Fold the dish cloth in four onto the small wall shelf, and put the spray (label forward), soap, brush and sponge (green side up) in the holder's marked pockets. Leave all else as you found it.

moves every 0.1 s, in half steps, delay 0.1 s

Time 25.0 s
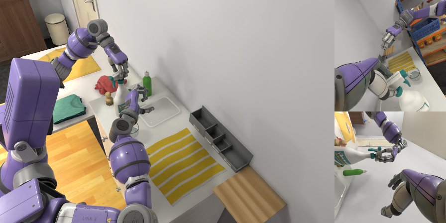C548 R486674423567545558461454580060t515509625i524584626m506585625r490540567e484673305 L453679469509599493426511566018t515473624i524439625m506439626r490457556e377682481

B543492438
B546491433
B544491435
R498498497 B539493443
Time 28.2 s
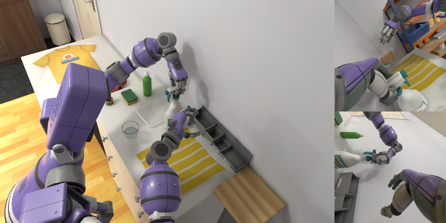C548 R529674394581546537485454588060t515509625i524584626m506585625r490540567e494673280 L515687453505599491452511587018t515473624i524440625m506440625r490457556e445685479

hold
hold
L499494498
hold
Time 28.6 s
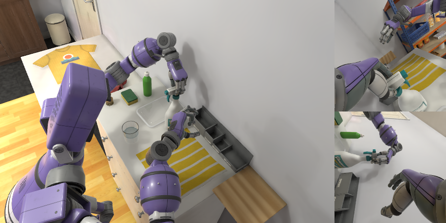C548 R529674394581546537485454588060t515509625i524584626m506585625r490540567e494673280 L515687453505599491452511587018t515473624i524440625m506440625r490457556e445685479

L499498498t503476492i497512496m499511495
Lt501491498i499504499m500504498
Lt500501500i500499500m500499500
Lt500501500i501499500m500499500
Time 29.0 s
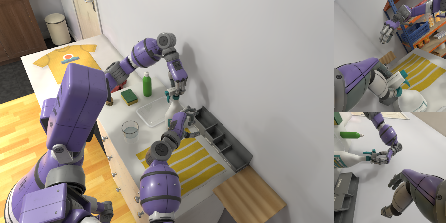C548 R529674394581546537485454588060t515509625i524584626m506585625r490540567e494673280 L514687452505599491452511587020t516474625i524438626m506439626r490457556e445685479

Lt500501500i500498500m500498500
Lt500502500i500498500m500498500
Lt500505499i500494499m500493499r500501502
Lt500508499i500488499m500488499r500501505
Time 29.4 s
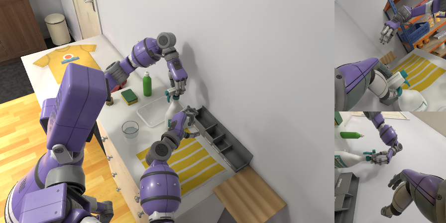C548 R529674394581546537485454588060t515509625i524584626m506585625r490540567e494673280 L514687452505599491452511587025t515476625i524436626m506436626r490458556e445685479

Lt500507500i500485499m500488500r500502506
Li499489500r500502506
Lt500501500i499497500m500497500r500501505
Li500502501r500500504
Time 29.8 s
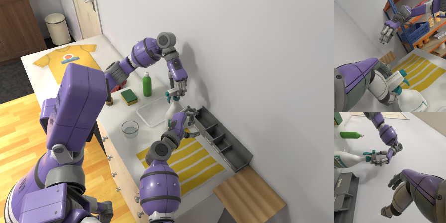C548 R529674394581546537485454588060t515509625i524584626m506585625r490540567e494673280 L514687452505599491452511587046t515483624i524421625m506424626r490460563e445685479

hold
hold
Li500501500
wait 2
L500502500
hold
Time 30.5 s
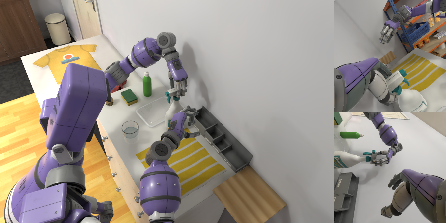C548 R529674394581546537485454588060t515509625i524584626m506585625r490540567e494673280 L514687452505599491452511587044t515482624i524424626m506424625r490460566e445685479

hold
hold
R489498498499496506500 L500480500t500506500i500494500m500494500
R478498496495494511500 L502460499t500508500i500492500m500492500
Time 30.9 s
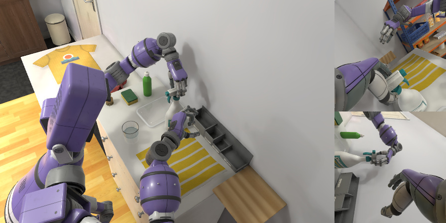C548 R528674394580547538485454588060t515509625i524584626m506585625r490540567e494673280 L514686453505599491452511587045t515483624i524423626m506423625r490460566e445684478

R472508495491488516500 L501440492
R476524500486484522500 L503434476
R490542507483482524500 L504442443
R502558513478480525500 L505460409e523480481
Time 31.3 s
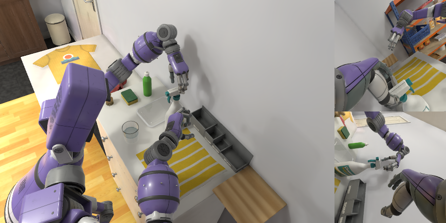C548 R524679394568561541482460590060t515509625i524584626m506585625r490540567e491667279 L515674447505599491452511587059t515490624i524416626m506416625r490460566e450678474

R516568516477480523500 L493476392503498500500e514490488
R523572518476480522500 L480480387e513488491
R526576521476480522500 L470486387501498502500
R528578522475478520500e531528552 L468494388
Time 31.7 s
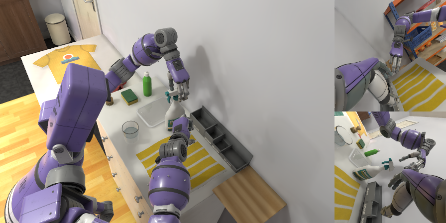C548 R526693397554575538476470592060t515509625i524584626m506585625r490540567e493665283 L513670427505600493451509587059t515490624i524416626m506416625r490460566e453676472

R529574524475478520500 L467498386501500502500
R529578524475478520500 L468510391
R527584525476478522500 L470534394501498502500
R529580524475478520500 L474552406501498502500
